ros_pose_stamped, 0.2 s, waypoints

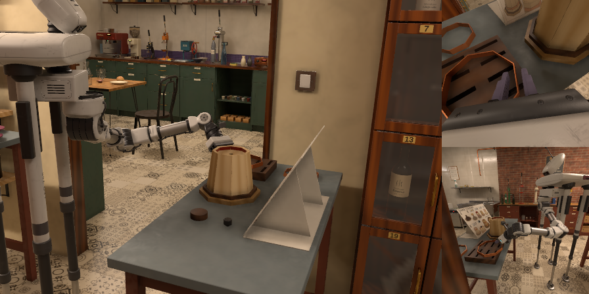R 772 208 54, 46 -63 -62, -76 -65 10, 26. Base. Camera 562 -1429 587, 10 96 -27, 100 -9 3
pose: {position: {x: 0.7723, y: 0.2078, z: 0.0538}, orientation: {x: 0.826, y: -0.356, z: 0.375, w: 0.222}}
gripper: {position: 0.0262}
base: {forward: 0.0000, left: 0.0000, turn_left: 0.000}

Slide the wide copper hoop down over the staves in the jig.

pose: {position: {x: 0.7727, y: 0.2068, z: 0.0628}, orientation: {x: 0.826, y: -0.356, z: 0.375, w: 0.222}}
base: {forward: 0.0001, left: 0.0001, turn_left: 0.000}
